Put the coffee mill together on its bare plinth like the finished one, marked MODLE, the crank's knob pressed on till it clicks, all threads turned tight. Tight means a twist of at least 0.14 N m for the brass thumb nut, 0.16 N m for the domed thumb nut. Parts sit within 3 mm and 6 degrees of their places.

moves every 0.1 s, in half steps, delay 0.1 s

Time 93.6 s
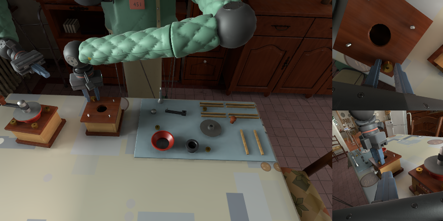C549 R384637411584522450448500414000e296565542 L429655396500600500407500463028e550565385

L502498502500390500500
L502498502498392500500e490502499
L502500504500392500500
L500496504500392500500
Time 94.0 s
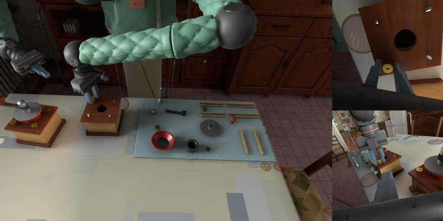C549 R384637411584522450448500414000e296564542 L429656397500600500464500407028e550566385

L502494502500390500500e492502500
L502498502500390502500
L502498502500392502500
L502496502500392500500e492506498
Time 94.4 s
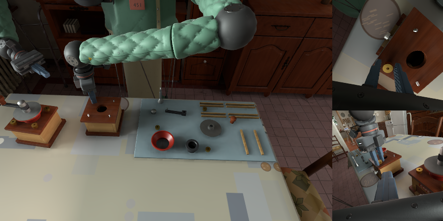C549 R384637411584522450448500414000e296565543 L429656397500600500545500411028e551567385

L500496502500392500500
L500498502500390500500e492506500
L502502504500392500500
L502494502500390500500
